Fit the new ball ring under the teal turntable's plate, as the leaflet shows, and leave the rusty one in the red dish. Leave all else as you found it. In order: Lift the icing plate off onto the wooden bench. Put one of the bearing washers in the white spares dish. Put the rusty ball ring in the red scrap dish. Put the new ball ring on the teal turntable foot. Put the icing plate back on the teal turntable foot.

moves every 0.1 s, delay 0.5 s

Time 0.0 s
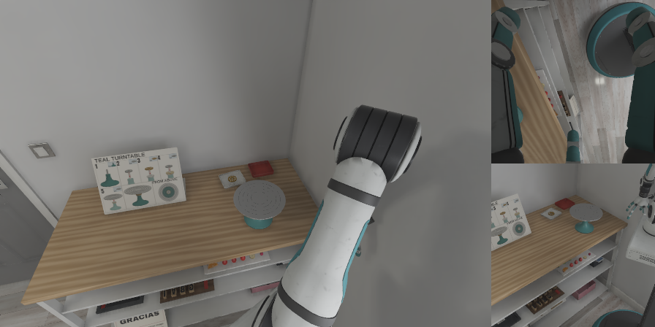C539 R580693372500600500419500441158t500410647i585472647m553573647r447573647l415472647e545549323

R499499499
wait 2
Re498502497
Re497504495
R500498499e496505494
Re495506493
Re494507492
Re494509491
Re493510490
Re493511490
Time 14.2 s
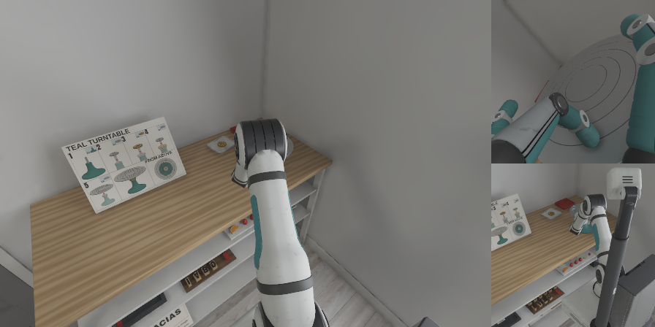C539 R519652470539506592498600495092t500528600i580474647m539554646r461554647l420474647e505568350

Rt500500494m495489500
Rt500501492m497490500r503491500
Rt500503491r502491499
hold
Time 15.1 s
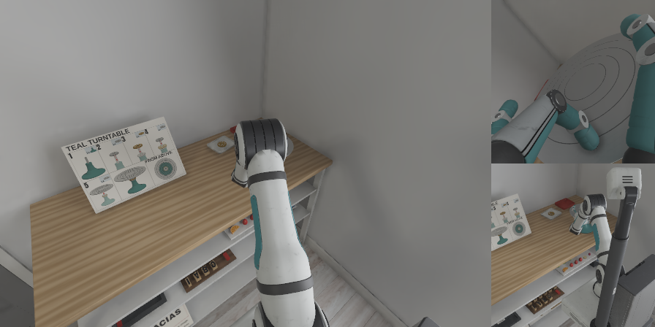C540 R519652470539507592498600494072t500526596i580474647m530544649r470544649l420474647e505568350

Rt500499498
Rt500499496
Rt500500494
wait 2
R500497498502500500500
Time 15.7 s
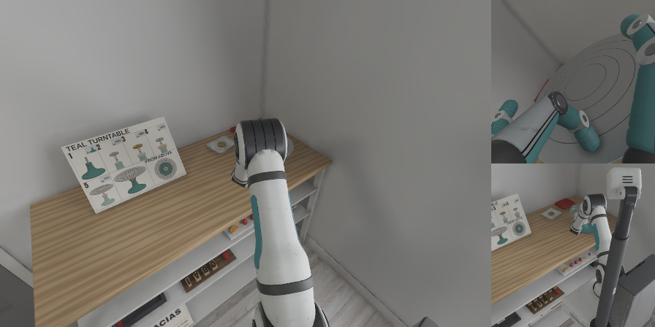C540 R519652469539507592498600494072t500525596i580474647m530544650r470544649l420474647e505567350

R500497498503500499500
R499497498504500498500
R499497497505500498500
R499496496506500498500
R499496496507500498500
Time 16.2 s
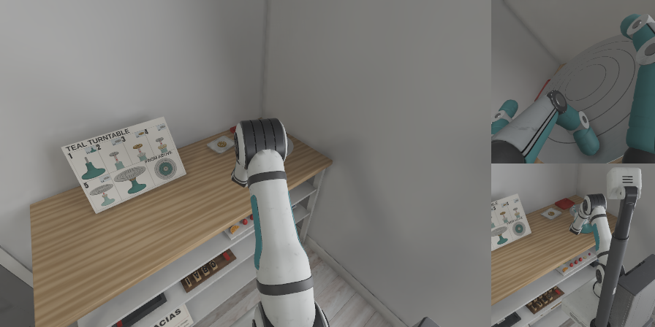C540 R519652469539506592498600495071t500524592i580474647m530544650r470544649l420474647e505567350

R499496496507500497500
R499495496507500497500t500504504
R499495496507500497500t500505504
R499493496507500497500t500506503
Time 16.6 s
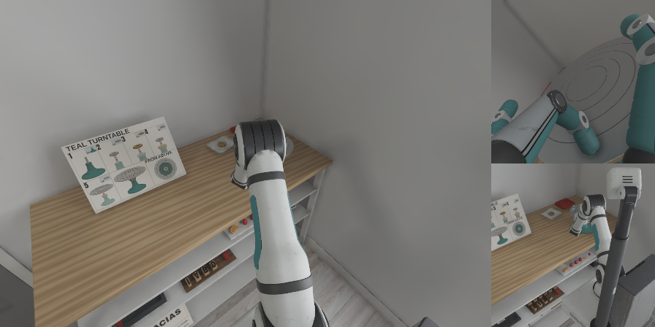C540 R519651469539501592500600499073t500524593i580474647m530546650r470546649l420474647e504569351

R499490497506500498500t500505501
R500488498t500503498
R500486499t500500497
R500489500
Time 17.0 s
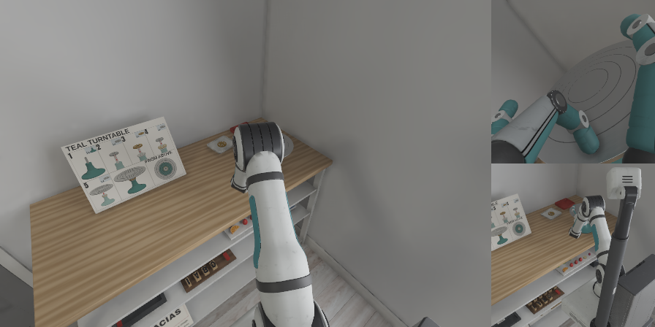C540 R518651468539492592503600507077t500526595i580474647m530548650r469548649l420474647e504572352

hold
hold
hold
R501497498503500499500
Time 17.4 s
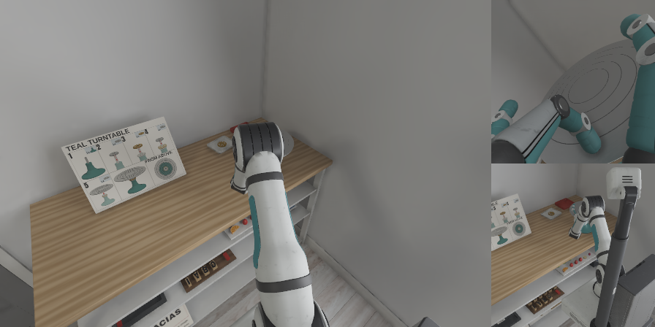C540 R518647467539489591504599510081t500528595i580474647m530550650r470550649l420474647e504570351

hold
hold
R500496499
R500495500501500499500
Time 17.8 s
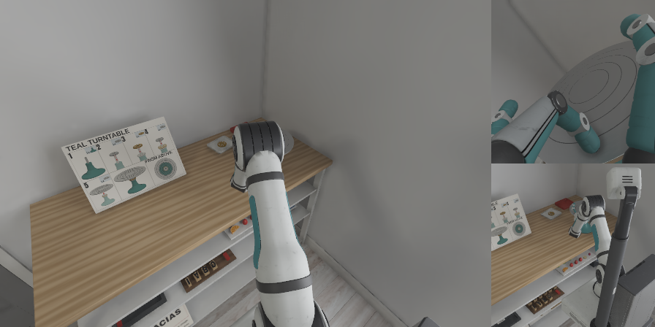C540 R518646467539489591504599510080t500527595i580474647m530550650r469550649l420474647e504570351

R501492500500500500500
R501489500499500501500
R501484499499500500500
R499481499
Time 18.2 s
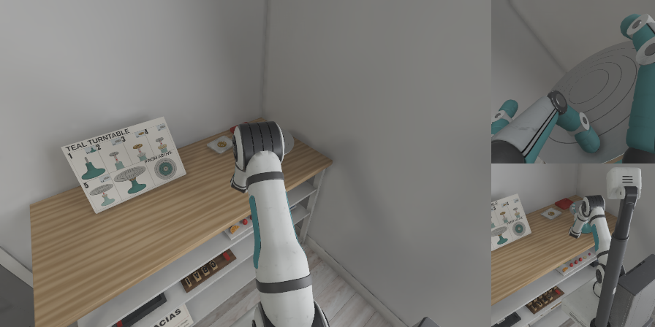C540 R518646467539488591504599511079t500526595i580474647m530550650r469550649l420474647e504570351

R495483498
R488488496502500500500
R479497493
R472503491
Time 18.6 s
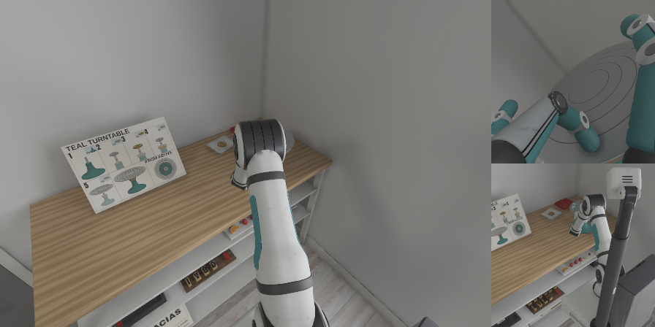C540 R518644468539492592503600508079t500526596i580474647m530550650r469550649l420474647e504568350

R467509490
R464509489
R462510489
R462510489
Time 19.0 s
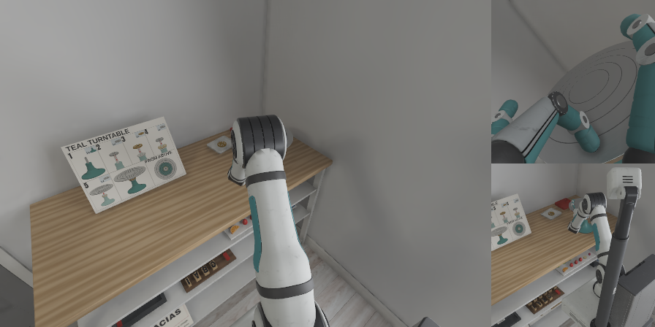C540 R513639466539492592503600507079t500526595i580474647m530549650r469549649l420474647e502564346

R462511489
R462511488
R462511489
R463512489
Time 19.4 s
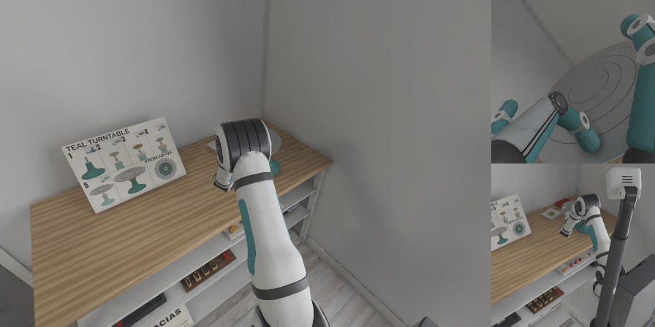C540 R498644462539492592503600507079t500527595i580474647m530549650r469549649l420474647e494567347

R466516490501500499500
R471519492
R479522494500500500500
R486526496
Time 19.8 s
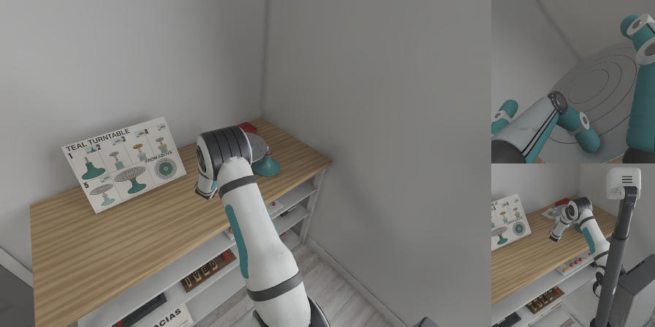C540 R482650458539492592503600507079t500527595i580474647m530549650r469549649l420474647e484572346

R494528498500499501500
R499528500499499501500
R501523500
R501518500500500500500
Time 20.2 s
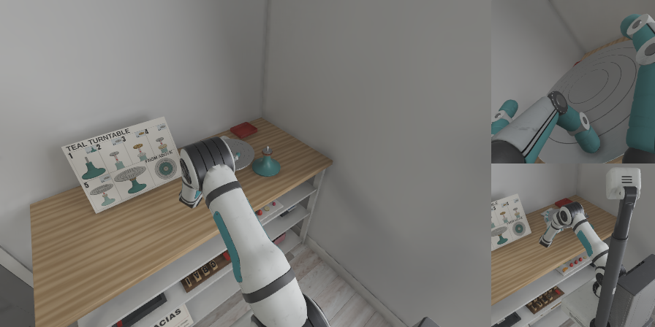C540 R469659455540494592503600506079t500527595i580474647m530549650r469549649l420474647e475580347

R501514499
R501510499
R501507500500500500500
R501503501498500501500
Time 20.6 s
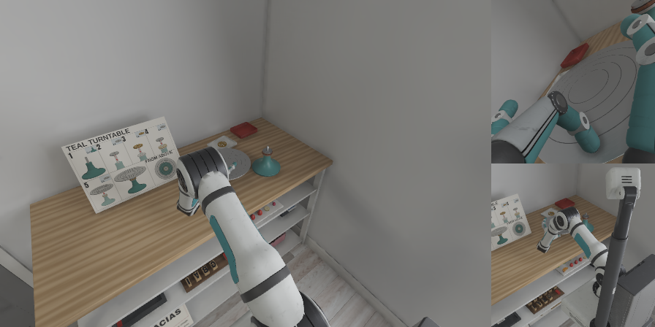C540 R467672455539497592501600503079t500526595i580474647m530550650r469550649l420474647e473588349

R502501501
R502500500500500500500
R501499500t500501505
Rt500501506
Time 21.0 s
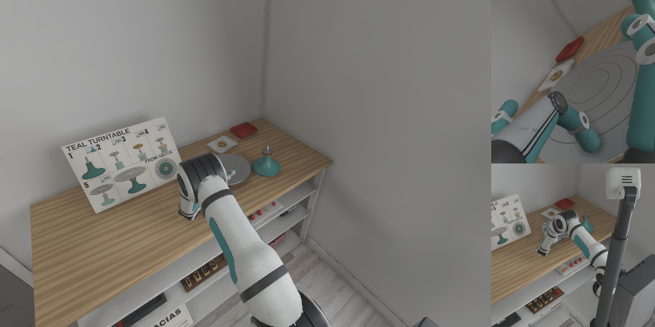C540 R467678455539499592500600501079t500526595i580474647m530549650r469549649l420474647e472592350

hold
Rt500500503
Rt500500499m507509500r493509500
Rt500500496m511516498r489515498
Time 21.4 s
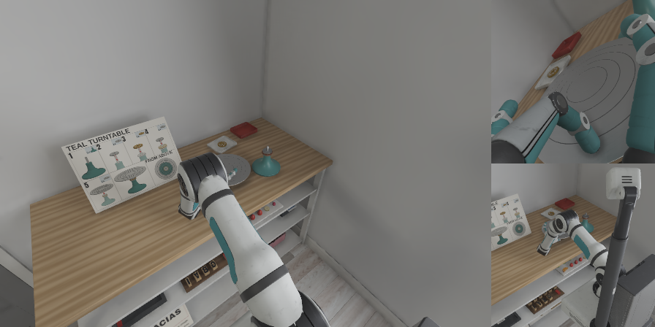C540 R467679455539502592499600498077t500527595i580474647m530547650r469547649l420474647e472592351

Rt500501493m511516498r489516498
R501501499500500500500t500501497m511515497r489515497
Rt500501501m506507498r498502500
R501501500498500501500t500500504m499496500r503494501
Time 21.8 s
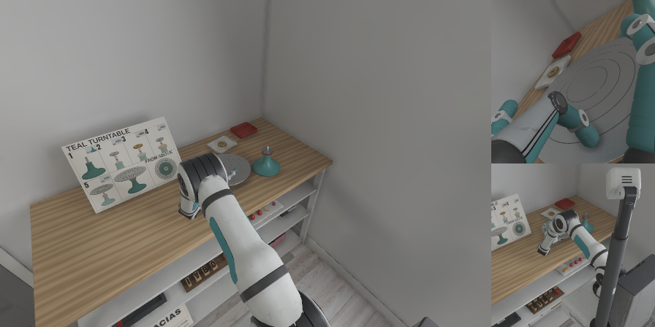C540 R467679455539502592499600498078t500527600i580474647m531548650r469548649l420474647e472592351

Rt500500504m497492500r504491500
R501500499t500500503m495489501r503493500
Rm497492500r501496499
Rm498495499
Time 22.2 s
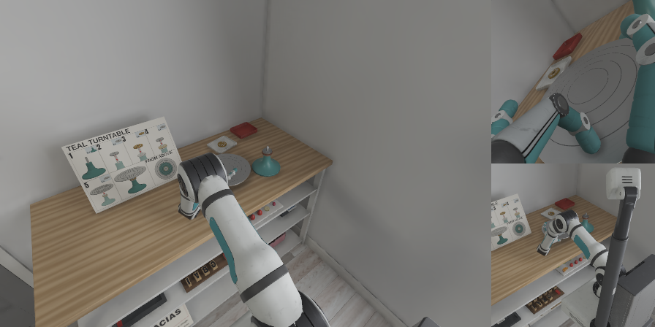C539 R467679456539501592499600499108t500528596i580474647m544566648r456565647l420474647e472592351

Rm500499499
hold
hold
hold
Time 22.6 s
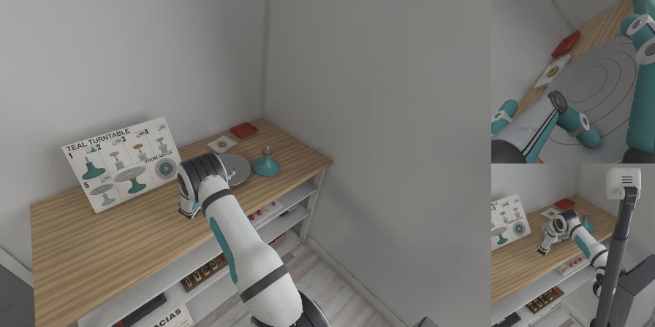C539 R467679456539503592499600497094t500528600i580474647m540556648r461556648l420474647e472592351

hold
R502500500
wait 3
R500498497499500500500
R498497492498500501500
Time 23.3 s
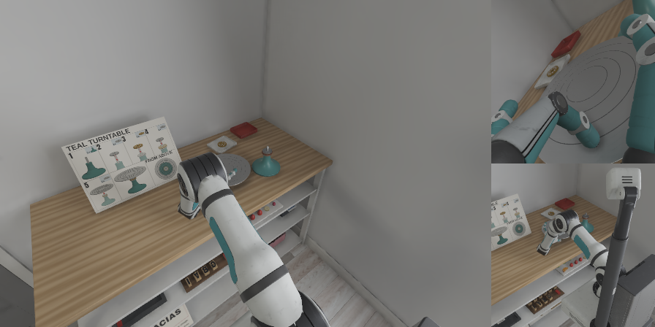C539 R467679456539503592499600497092t500528600i580474647m539554647r461555647l420474647e472592351

R494497484
R491499475
R488499467
R485498463
R486494465
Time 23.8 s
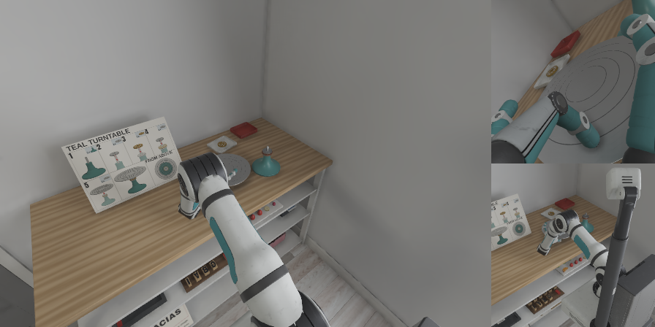C540 R467679455539504592499600496092t500528600i580474647m539554647r461555647l420474647e472590350

R488490470
R493489479
R497491488
R500495495
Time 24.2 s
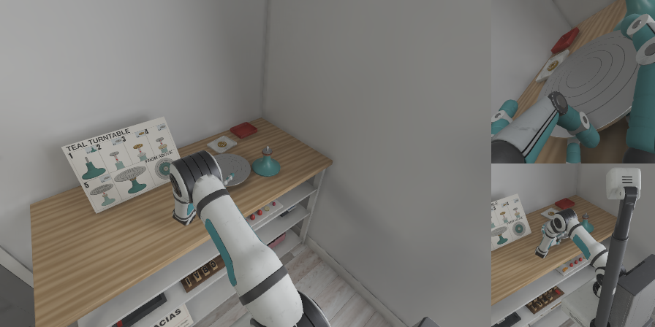C539 R463679445539505592498600496092t500528600i580474647m539554647r461555647l420474647e468587346

hold
R501499500
hold
R502499500t500490515i498501500r500499500l502501500
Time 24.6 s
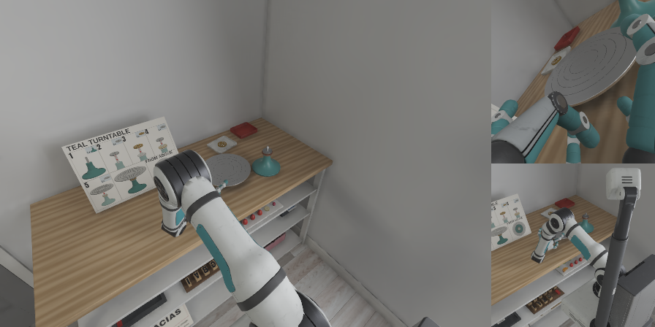C539 R457675432539505592498600496092t500528600i580474647m539554647r461555647l420474647e464581339

R506498499498502500500t500462538i495502500m498497500r502496500l505502500
R511495497497505501500t500435543i492503500m496494499r504494499l508503500
R520492494494510501500i491503500m494492500r506492500l510503500
R529490490491514502500i490503500m494491500r506491500l510503500
R536488484488518504500i489503500m493491500r507491500l511503500
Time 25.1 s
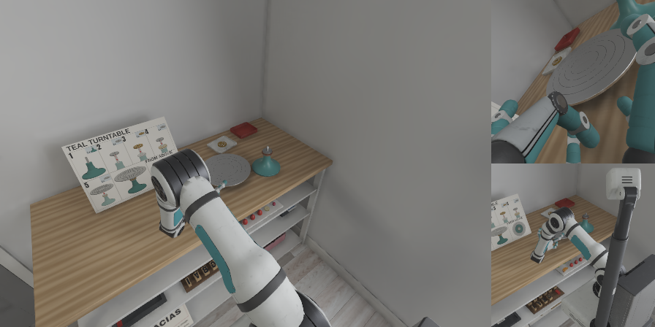C539 R457675432539505592498600496092t500528601i580474647m539554647r461555647l420474647e464581339

R539488477485521506500i489503500m493490500r507490500l511503500
R537489471483521508500i489504500m493490500r507490500l511503500
R532490466482521510500i489504500m493490500r507490500l511504500
R525492463482519513500i489504500m497496500r503496500l511504500
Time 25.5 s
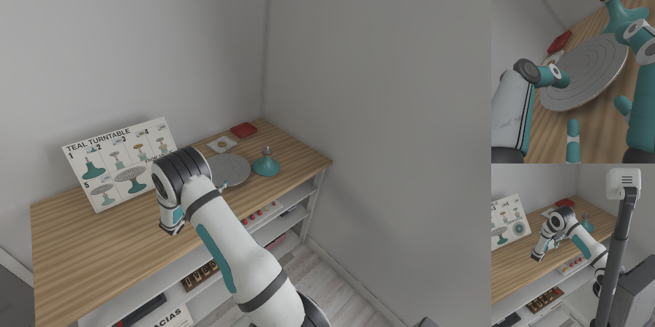C539 R462673430546510588497600491084t500471645i572477647m536549647r464549646l428477647e465578338

R518494461482518515500i489503500m497496500r503496500l511504500
R510494460482516517500i489503500l511504500
R502494459483515519500i489504500l511504500
R495493459484513522500t500503500i497501500m497496499r503496499l503501500
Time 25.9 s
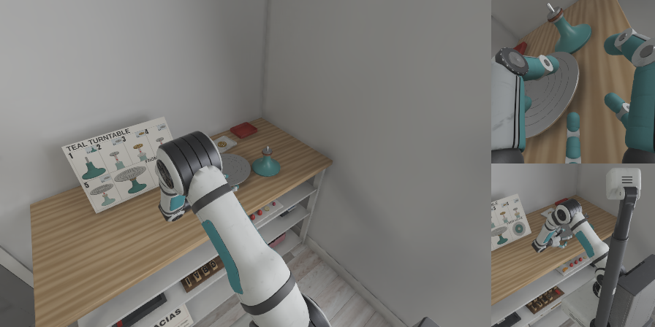C539 R479669418568534565481594471071t500461646i557481647m527537647r473537647l443481647e474562332

R489491461486511523500t500509497i490503497m492489496r508489496l510503497
R482488464487510525500t500499500i498501500m500501500r500501500l502500500
R476486466489509526500t500499500i498501500m501501500r499501500l502500500
R472483470491508527500t500495502i500500502m504506502r496506502l500500502
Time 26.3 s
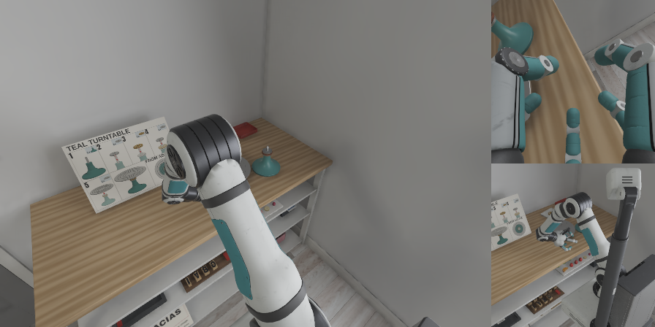C539 R485667401569563535452576457062t500461646i544485647m523532647r477532647l456486647e484550324

R470480474493507527500t500498501i499500501m502503501l501500501
R471478480495505525500
R475479485497504521500
R482484490498503515500
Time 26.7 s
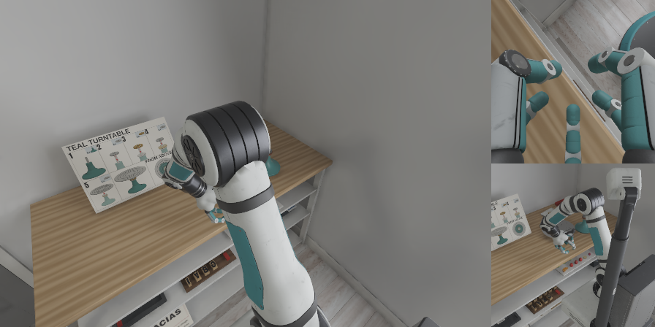C539 R478664384546588511424546454052t500465645i537488646m520527645r481527645l463488646e494541312

R490490494499502509500
R496495498499501505500
hold
hold
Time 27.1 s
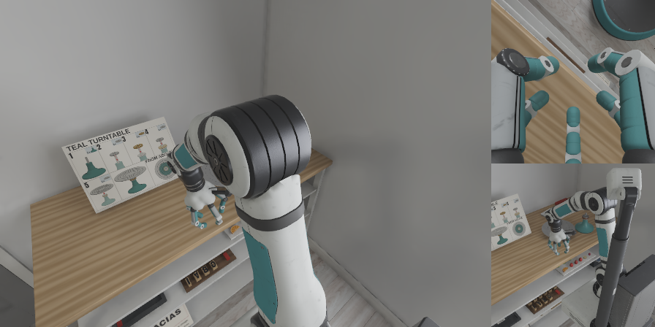C539 R465657374516599502410515458060t500462647i537488647m522531647r478531647l463488647e501536304

hold
hold
B502496500
B505489500
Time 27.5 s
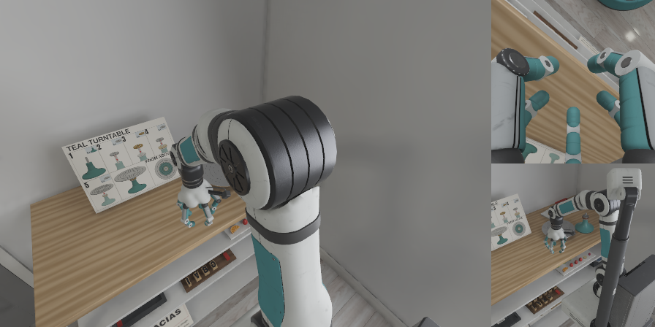C539 R459653372500600500408500461061t500462647i537488647m522531647r478531647l463488647e505535299

B508481500
B511474500
B514467500
B517461501
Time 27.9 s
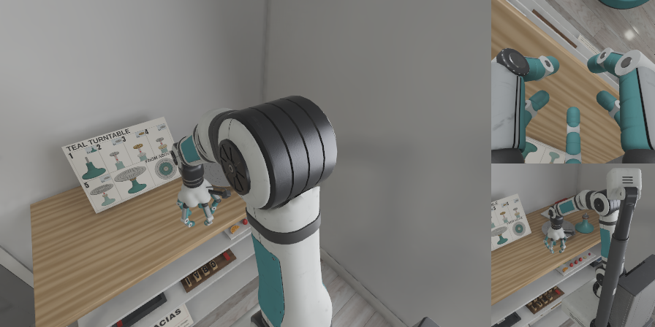C539 R459653372500600499408500461061t500462647i537488647m522531647r478531647l463488647e505535299

B520455501
B522449501
B524444500
B526441500
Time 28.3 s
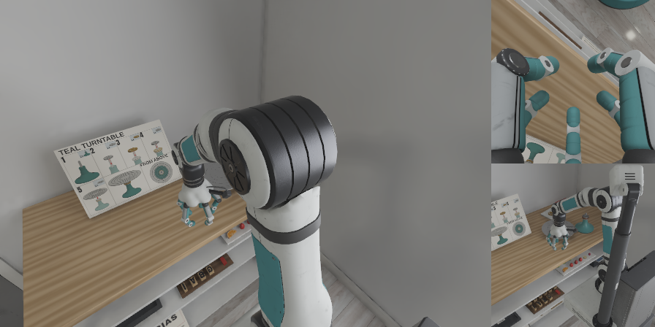C539 R460653372500600500408500461061t500462647i537488647m522531647r478531647l463488647e504535298

B527438501
B528436501
B528435501
B528434501
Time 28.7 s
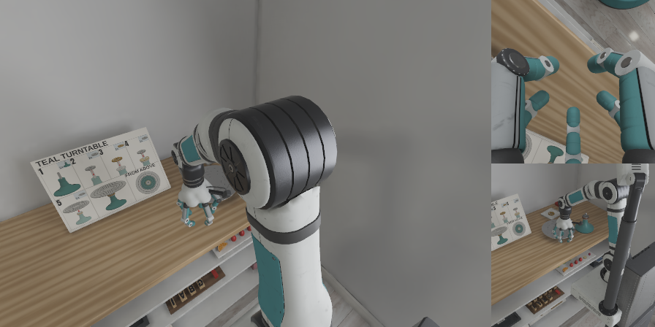C539 R460653372500600500408500461061t500462647i537488647m522531647r478531647l463488647e505535300

B528435501
B528437500
B527439500
B525442501
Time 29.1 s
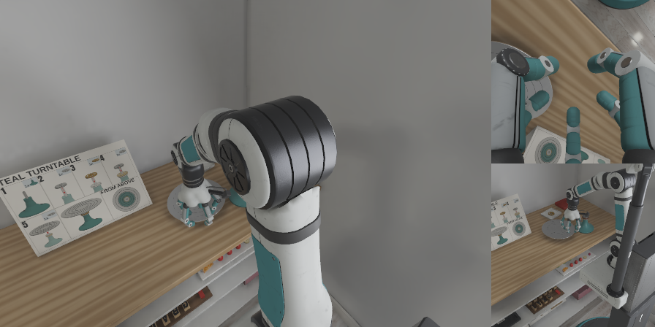C539 R459653372500600499408500461061t500462647i537488647m522531647r478531647l463488647e505535299

B523447501
B521452501
B518458500
B515464500
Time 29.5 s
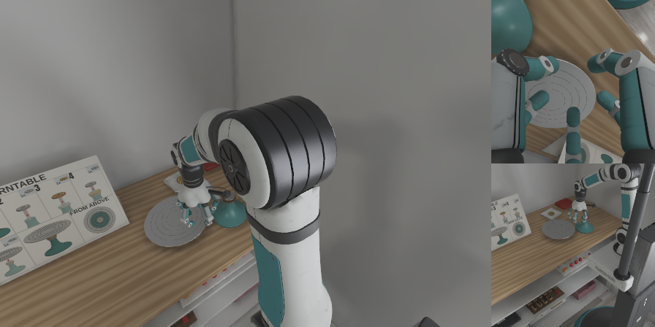C539 R459653372500600499408500461061t500462647i537488647m522531647r478531647l463488647e504535299

R500499498 B513471500
B510477501
B506485500
B503493500
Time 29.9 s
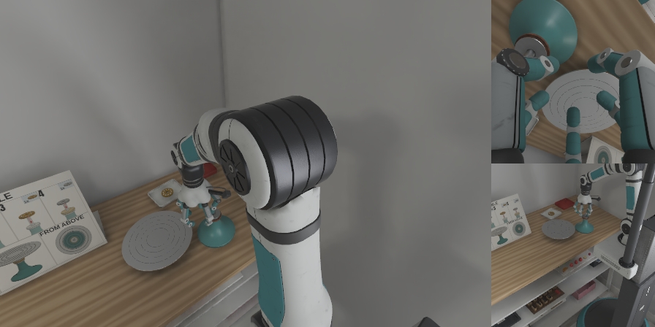C540 R459653371500600499408500461061t500462647i537488647m522531647r478531647l463488647e504535299

hold
hold
hold
hold
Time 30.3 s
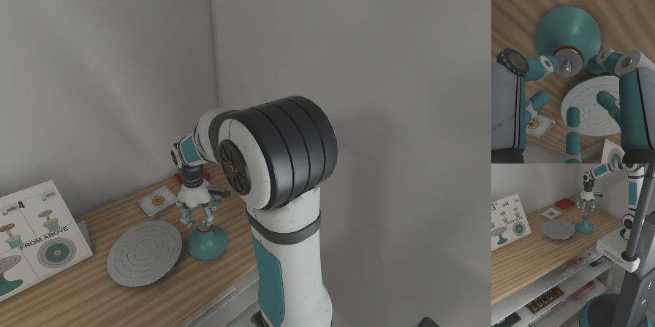C540 R459653371500600499408500461061t500462647i537488647m522531647r478531647l463488647e504535298

R502504501
R502509501
R503517501
R503523501
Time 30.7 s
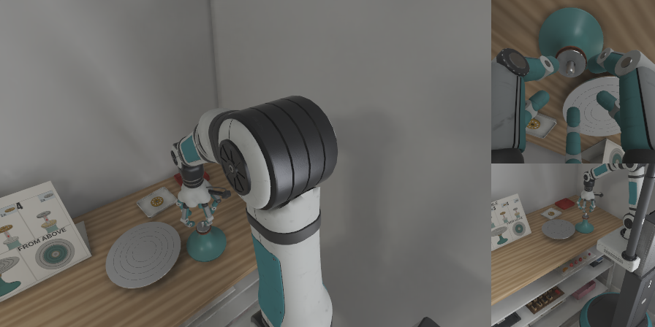C539 R459653372500600499408500461061t500462647i537488647m522531647r478531647l463488647e505535300

R502526501
R502525500501500500500
R502519499
R501512499
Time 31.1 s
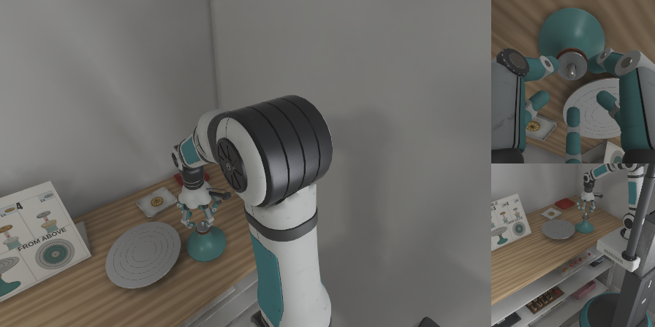C539 R460657372500600499408500461061t500462647i537488647m522531647r478531647l463488647e503535302

R501505500
hold
hold
hold
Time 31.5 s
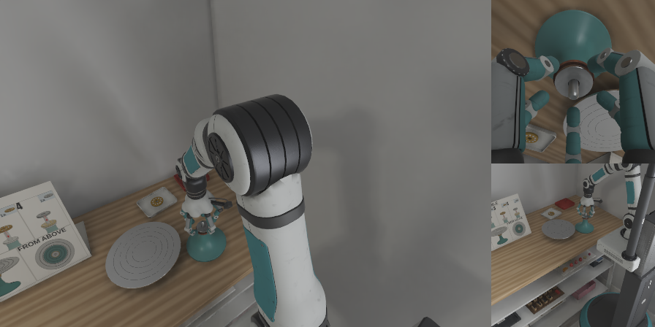C539 R460668372500600500408500461061t500462647i537488647m522531647r478531647l463488647e500538307

Rt500504500i496501500m498497500r502497500l504502500
Rt500505500i494502500m497496500r503496500l505502500
Rt500505500m497496500r503496500l505502500
Rt500505500i494502500m497496500r503496500l506502500
Rt500505500i495502500m497496500r503496500l505502500
Rt500502499i497501499m498498499r501498499l503501499
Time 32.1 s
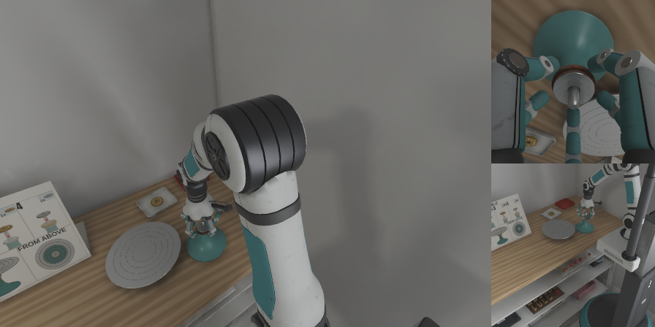C539 R460669372500600500408500461061t500462647i537488647m522531647r478531647l463488647e499538308

Rt500505498i492503496m495493497r504494497l507502497
hold
Rt500504498
hold
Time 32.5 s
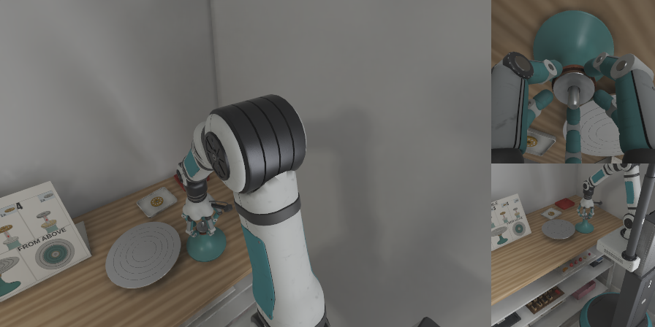C539 R460669372500600500408500461049t500468647i531490647m519527647r481527647l470490647e499538308

Rt500504498i494502498m496494497r504495498l506502497
Rt500505498i492502497m495493496r505494497l508502496
Rt500506497i491503496m494492496l509503496
R501497500t500507497i490503496m494492496r506493496l509503496
R501492499i489503496m493491496r507492496l510503496
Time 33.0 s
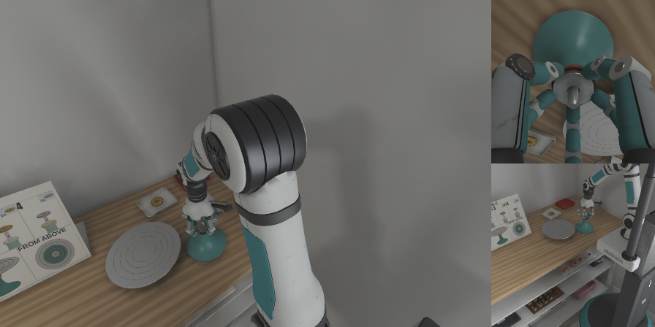C539 R460669372500600500408500461044t500470646i528491646m518525646r482524646l472491646e499538308

R501484499
R501476499
R501470500
R501467500
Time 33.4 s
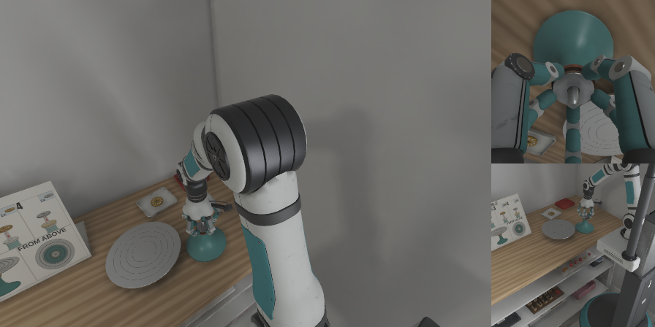C539 R460669372500600500408500461043t500470645i528491646m518524645r483524645l473491645e500538308

R496472504
R488481510
R478493519
R469503527
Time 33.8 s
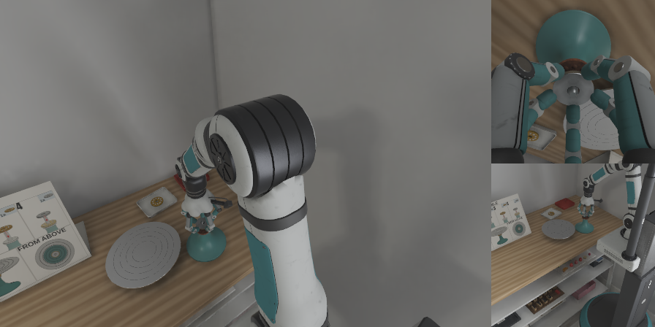C539 R460661372500600500408500461043t500471645i527491646m518524646r483523645l473491645e503536302

R464510532
R462512533
R461512533
R461511532
